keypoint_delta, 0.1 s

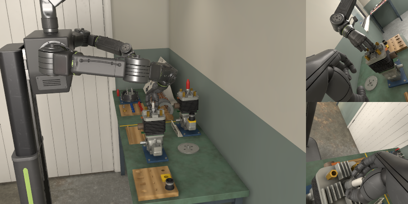R -8 535 1416, 6 100 -7, -70 9 71, 26, tips 13 20 105, 19 59 105, 5 58 105, -8 34 55, -18 33 50. L -83 463 1632, 17 95 -26, -51 31 80, 18, tips 14 -18 90, 14 -60 91, 5 -36 62, -8 -34 55, -18 -32 50. Base. Camera 776, -1 34 94, 100 2 0

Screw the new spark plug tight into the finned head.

R497503499504501517505500492t500505500i500495500m500495500r500500500l500500500 L500500501497502503502499496t500500500i500500500m500500500r500500500l501500500 B500500500
